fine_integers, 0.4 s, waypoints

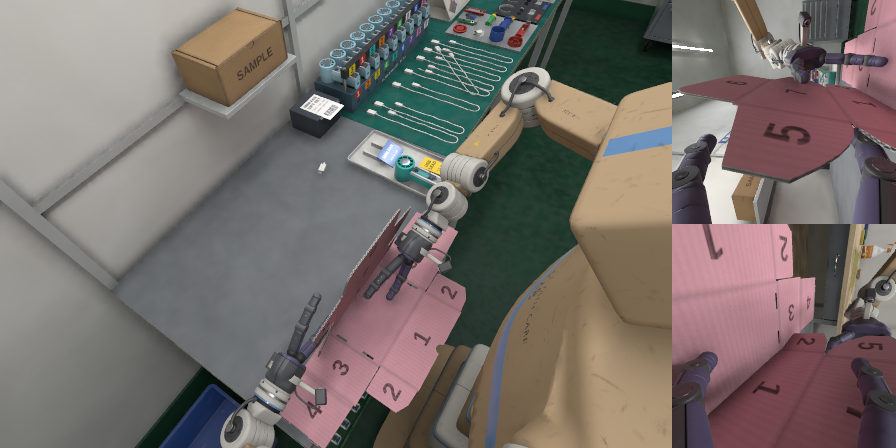R 347 -4 878, 15 85 -51, 9 50 86, 126, tips 0 -73 146, 0 74 147. L 402 121 957, 4 -99 14, 1 -14 -99, 126, tips 0 71 147, 0 -74 147. Base. Camera 179 316 1644, 37 -45 -81, -82 -56 -7
34661,-388,87845,2262,26455,15157,12610,0,-7267,14630,0,7373,14670,40187,12074,95741,-415,20364,-23431,12610,0,7087,14744,0,-7404,14656,0,0,0

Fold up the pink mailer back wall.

34561,-454,87092,2208,26401,15195,12610,0,-9079,13828,0,7360,14675,41061,12081,95727,-551,20262,-23429,12610,0,7438,14582,0,-7407,14654,45,-3,4
